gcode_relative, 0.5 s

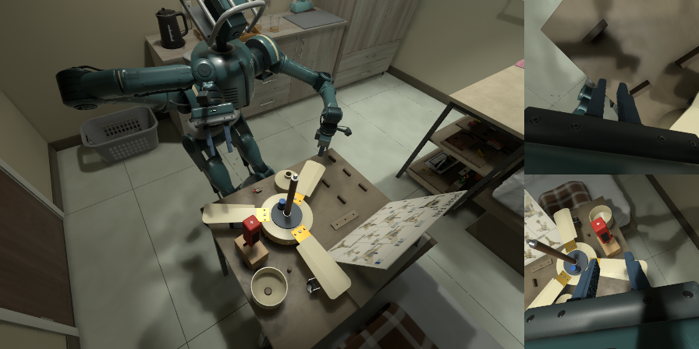R 355 -322 1127, 59 -35 -73, -51 -86 -1, 38. L 461 171 828, 0 1 -100, 34 -94 -1, 18. Base. Camera 744 -629 1607, -39 51 -77, 76 65 4

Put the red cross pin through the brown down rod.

M100 (base) 0.9 12.6 -3.0
